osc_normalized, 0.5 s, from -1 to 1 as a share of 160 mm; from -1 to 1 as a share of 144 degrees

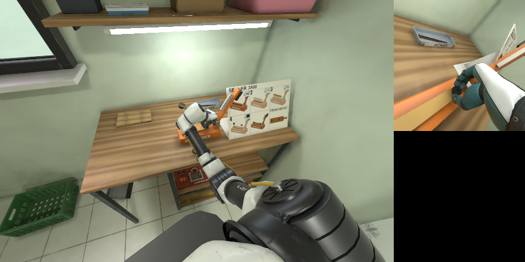R 518 -429 887, 5 -13 -99, 31 -94 14, 19, tips 15 29 124, 24 63 125, 6 64 125, -10 40 58, -21 40 52. Base. Head -34 45. Camera 76 -49 1449, 56 -39 -73, -56 -83 2

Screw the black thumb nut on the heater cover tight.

[0.004, -0.003, 0.000, 0.000, 0.002, -0.306, 0.91, -0.002, -0.028, 0.010, 0.004, 0.017, 0.006, 0.000, 0.009, 0.003, 0.002, 0.010, -0.008, -0.003, 0.008, -0.003, 0.000, 0.000, 0.000, 0.000, 0.000]
